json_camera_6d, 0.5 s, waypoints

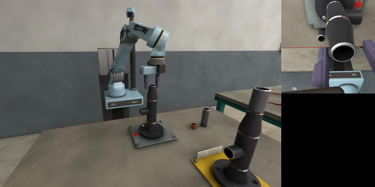R 71 -40 580, 1 95 31, -89 15 -44, 46. Base. Camera 406, 0 -95 -32
{"arm": {"position": [0.071, -0.040, 0.580], "rotation": [0.464, 0.274, -0.842, -0.886, 0.151, -0.439], "gripper": 0.046}, "base": [0.000, 0.000, 0.000]}

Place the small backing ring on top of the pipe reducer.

{"arm": {"position": [0.112, -0.053, 0.565], "rotation": [0.567, 0.244, -0.786, -0.823, 0.187, -0.536], "gripper": 0.043}, "base": [0.000, 0.000, 0.000]}
